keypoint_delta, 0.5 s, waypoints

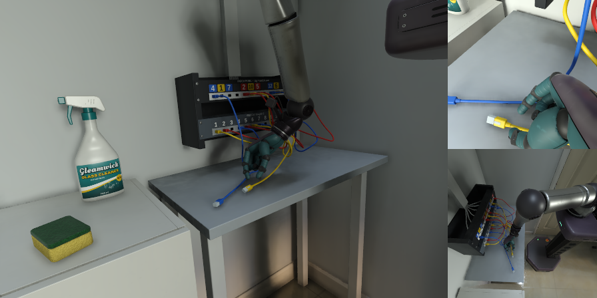R 68 215 649, -28 80 -53, -73 18 65, 11, tips 15 28 124, 15 65 125, 6 43 73, -10 40 65, -22 39 59. Base. Camera 1031, -2 20 98, 100 8 0

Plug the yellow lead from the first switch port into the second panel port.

R495501495505496493499500499t500500500i500501500m500501501r500500500l501501499
